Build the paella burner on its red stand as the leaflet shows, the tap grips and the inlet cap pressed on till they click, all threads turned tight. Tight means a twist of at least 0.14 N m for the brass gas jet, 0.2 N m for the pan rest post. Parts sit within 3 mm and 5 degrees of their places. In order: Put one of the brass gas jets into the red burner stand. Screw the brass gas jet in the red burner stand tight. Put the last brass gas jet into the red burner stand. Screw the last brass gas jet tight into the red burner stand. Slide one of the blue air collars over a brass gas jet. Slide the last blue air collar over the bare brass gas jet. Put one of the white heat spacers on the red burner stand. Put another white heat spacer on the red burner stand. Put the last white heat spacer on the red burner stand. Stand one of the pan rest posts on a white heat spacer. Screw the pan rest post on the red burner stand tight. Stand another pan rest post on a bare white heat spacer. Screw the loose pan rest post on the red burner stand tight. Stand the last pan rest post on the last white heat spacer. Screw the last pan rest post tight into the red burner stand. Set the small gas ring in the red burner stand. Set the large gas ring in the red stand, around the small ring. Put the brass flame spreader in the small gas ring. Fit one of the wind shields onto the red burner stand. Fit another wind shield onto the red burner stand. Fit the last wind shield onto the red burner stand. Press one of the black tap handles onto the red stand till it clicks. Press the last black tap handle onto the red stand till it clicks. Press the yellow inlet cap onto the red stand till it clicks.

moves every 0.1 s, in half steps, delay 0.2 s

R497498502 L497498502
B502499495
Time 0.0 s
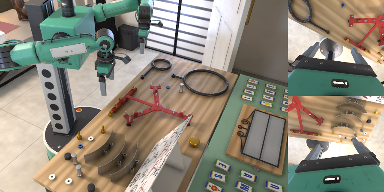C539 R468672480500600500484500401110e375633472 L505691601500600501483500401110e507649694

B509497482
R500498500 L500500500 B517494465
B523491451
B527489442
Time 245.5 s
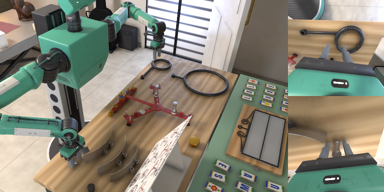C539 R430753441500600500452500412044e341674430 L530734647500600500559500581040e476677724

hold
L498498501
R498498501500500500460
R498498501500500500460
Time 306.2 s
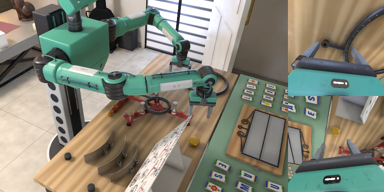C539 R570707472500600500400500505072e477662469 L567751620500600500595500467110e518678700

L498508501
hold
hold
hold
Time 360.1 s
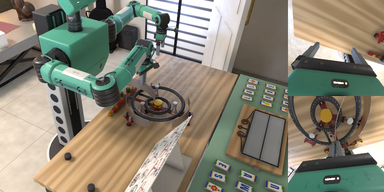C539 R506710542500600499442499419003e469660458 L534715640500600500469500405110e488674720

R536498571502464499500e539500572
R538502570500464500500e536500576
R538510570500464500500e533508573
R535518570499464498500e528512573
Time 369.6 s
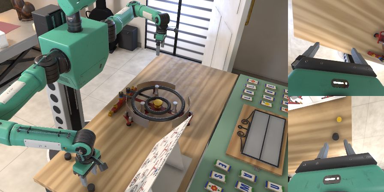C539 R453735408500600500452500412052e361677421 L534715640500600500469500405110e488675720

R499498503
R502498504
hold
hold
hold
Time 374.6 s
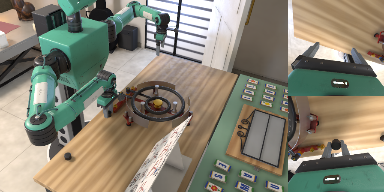C539 R463729500500600500453500412030e416676421 L534715640500600500469500405110e488675720

R510510603
R509520593
R505528577
R502534546501500497500
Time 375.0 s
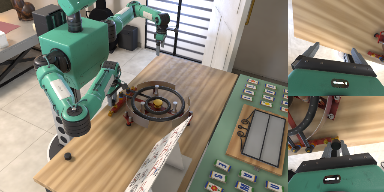C539 R466731524500600500453500412030e445677434 L534715640500600500469500405110e488675720

R500534516
R496522502
R497506499500500500500
hold
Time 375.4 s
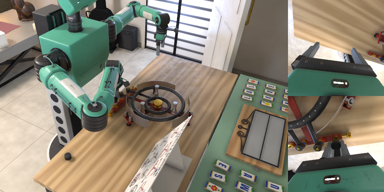C539 R467738535500600500453500412030e457683443 L534715640500600500469500405110e488675720

hold
hold
hold
R496498497
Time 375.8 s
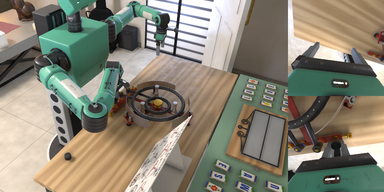C539 R467739535500600500453500412030e457683444 L534715640500600500469500405110e488675720

hold
R496500497
hold
hold
hold
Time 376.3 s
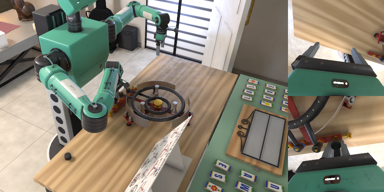C539 R467739535500600500453500412030e457683443 L534715640500600500469500405110e488675720

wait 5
R499500498
R504502498
R505504497
R501506497
R497508499
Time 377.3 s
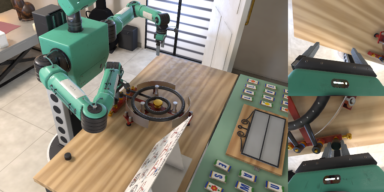C539 R468739534500600500453500412030e456683443 L534715640500600500469500405110e488675720

R496508500
R497508499
R497510499
R497510499
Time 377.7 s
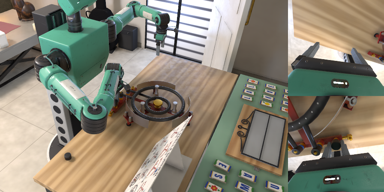C539 R468741534500600500453500412030e456685443 L534715640500600500469500405110e488675720

R497508499
R497506499
hold
hold
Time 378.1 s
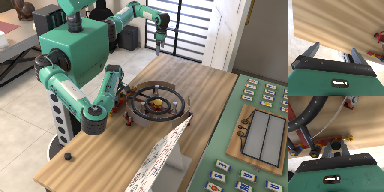C539 R468743534500600500453500412030e456686443 L534715640500600500469500405110e488675720

hold
R500502500
R500506500
R497510499
R497514499e500500500
R497516499e499504498
R498518501
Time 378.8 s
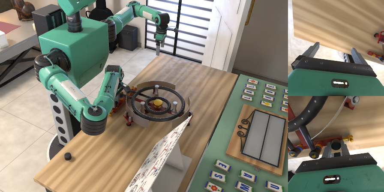C539 R468744534500600500453500412030e456687443 L534715640500600500469500405110e488675720

hold
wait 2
R497506499
R497496499
R497494499
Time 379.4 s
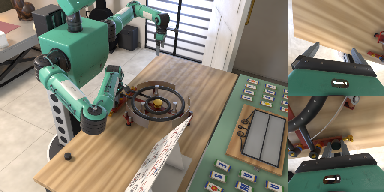C539 R468744534500600500453500412030e456686443 L534715640500600500469500405110e488675720

hold
hold
hold
R497498499
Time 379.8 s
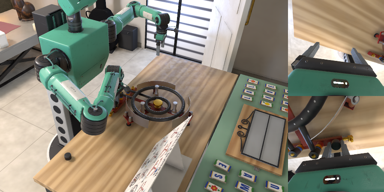C539 R468744534500600500453500412030e456686443 L534715640500600500469500405110e488675720

hold
hold
hold
R497498499500500500511
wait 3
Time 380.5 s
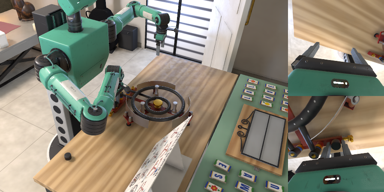C539 R468744534500600500453500412041e456686443 L534715640500600500469500405110e488675720

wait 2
R497470499
R496440497
R489424483
R480424463500500500510
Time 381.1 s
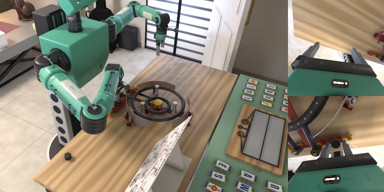C539 R468740534500600500453500412041e456684443 L534715640500600500469500405110e488675720

R481442435
R486464412
R490482401
R491490398
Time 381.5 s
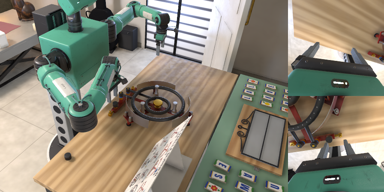C539 R465726524501600500453500412051e447675436 L534715640500600500469500405110e488675720

R485496397
R477498399
R469500401
R462500405
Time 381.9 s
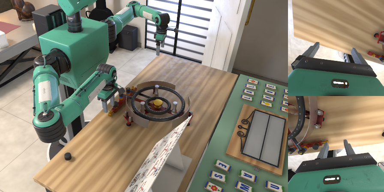C539 R462724498501600500453501412051e412675420 L534715640500600500469500405110e487675720

R454500407
R449498409500502500500
R443498415
R437500421
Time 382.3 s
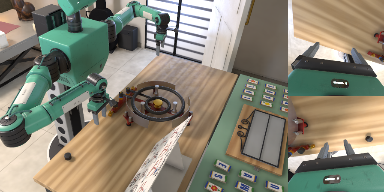C539 R454724480501600500453501412051e389676417 L534715640500600500469500405110e488675720

R431500426498500501500
R424500430
R418504437
R417512443
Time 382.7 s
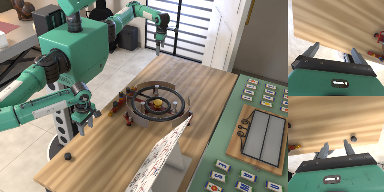C539 R439724462501600500453501412051e359676422 L534715640500600500469500405110e488675720

R423524455e402500558
R438536470e426504549
R464540483
R487536493
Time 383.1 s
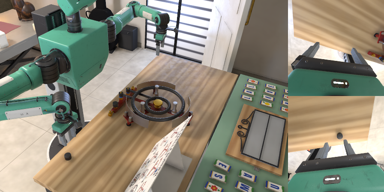C539 R422728451501600500453500412051e333675435 L534715640500600500469500405110e488675720

R497522499
hold
hold
hold
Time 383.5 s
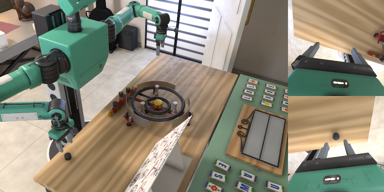C539 R419735449500600500453500412051e327674439 L534715640500600500469500405110e488675720

hold
hold
R501498502
hold
hold
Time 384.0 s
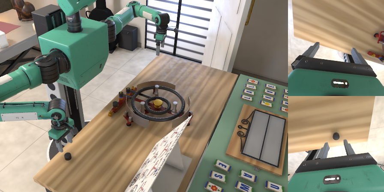C539 R419735449500600499453500412051e327674439 L534715640500600500469500405110e488675720

hold
R498522501
R498546501503500501500
R498556501
